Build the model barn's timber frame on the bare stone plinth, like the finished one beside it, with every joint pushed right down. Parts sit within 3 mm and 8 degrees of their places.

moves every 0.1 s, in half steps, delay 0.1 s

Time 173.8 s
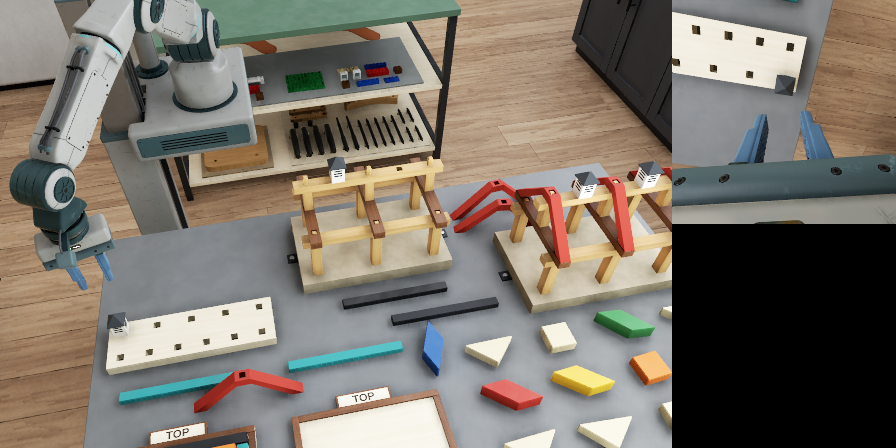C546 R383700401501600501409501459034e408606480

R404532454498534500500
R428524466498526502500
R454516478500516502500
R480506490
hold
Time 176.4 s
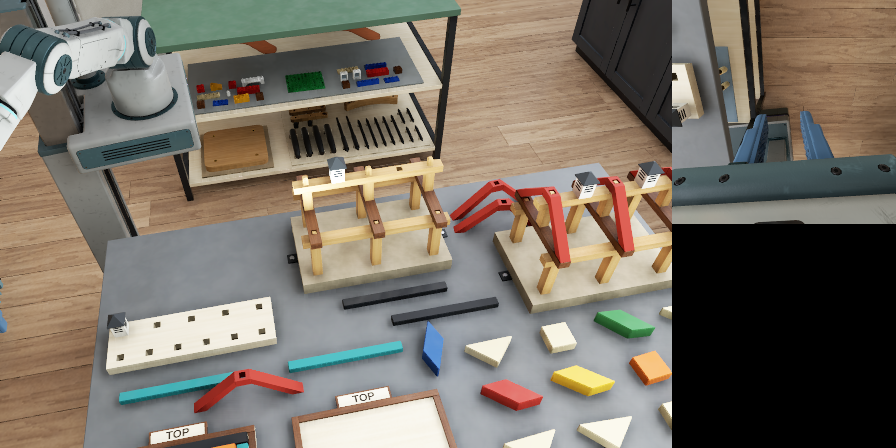C546 R344707381500600500405500470034e366624463

B457497555
B453496562
B449496567
R500500498 B447495572
B444495574
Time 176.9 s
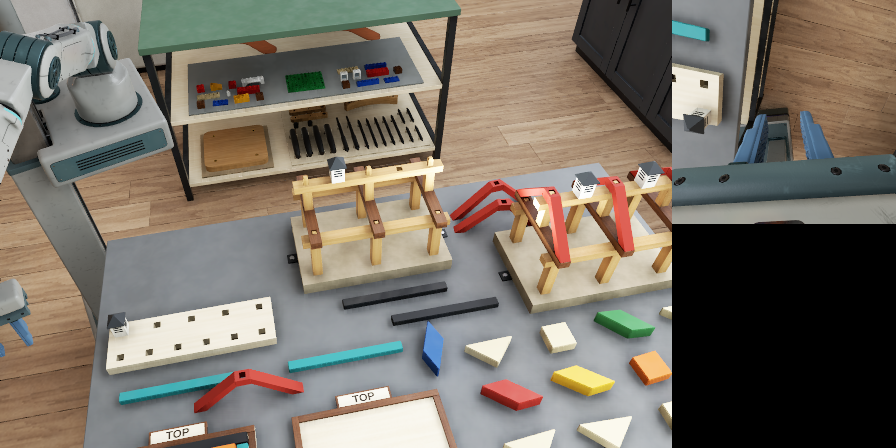C546 R359707374500600500414500450034e363624458

R502500500 B442495578
B439495580
B438494584
B437494587
B437494587
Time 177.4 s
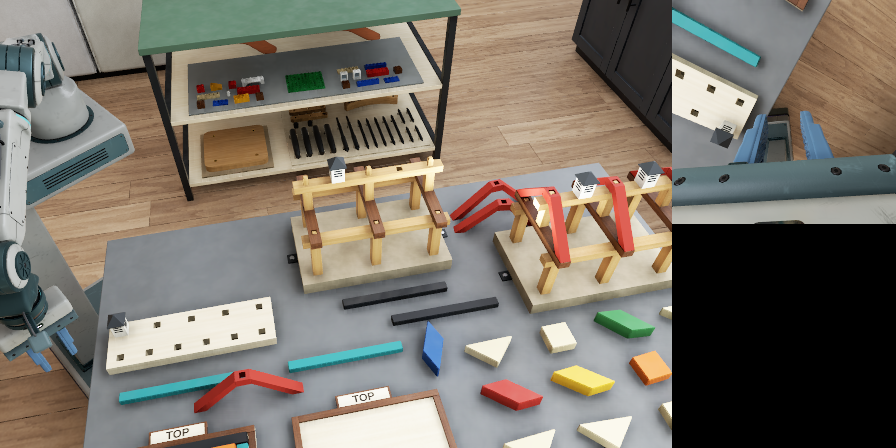C546 R380706369500600500432500427034e360624451

B436494585
R500500500 B436494586
B436494586
B437494584
B439494581
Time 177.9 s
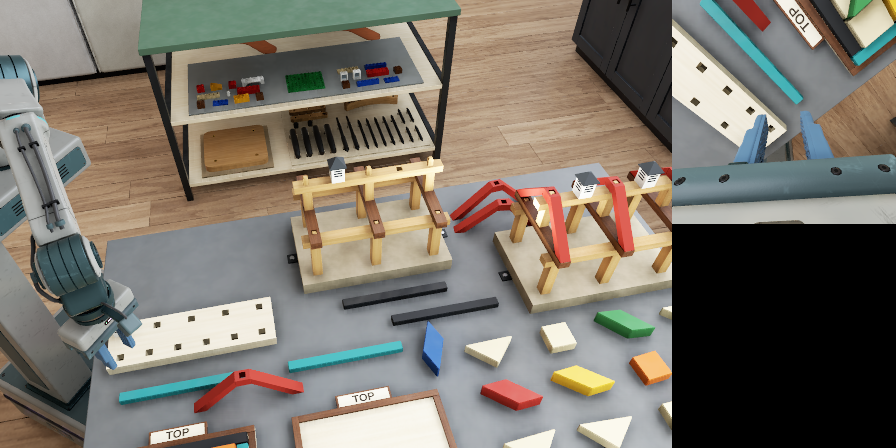C546 R405707371500600500458500409034e360624442

B441495578
B443495574
B446495570
B449496567
B452496561
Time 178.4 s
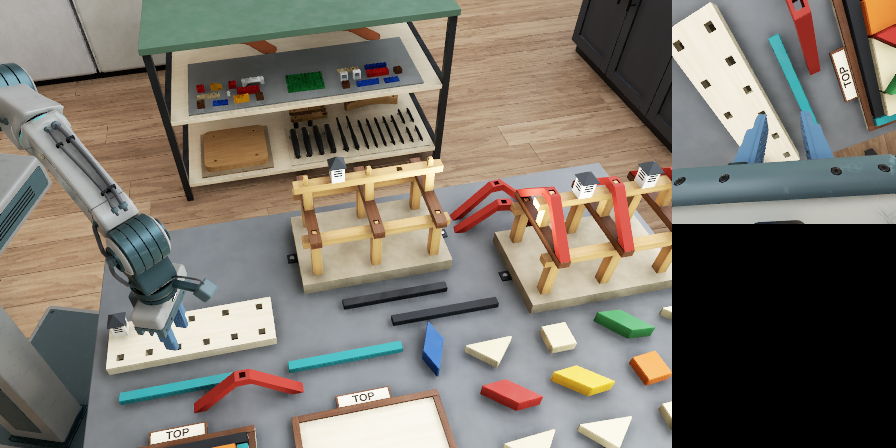C546 R427707380500600500487500401034e362624435

R500500500 B456497555
B460497549
B464498542
R500500500 B468498537
B473499530
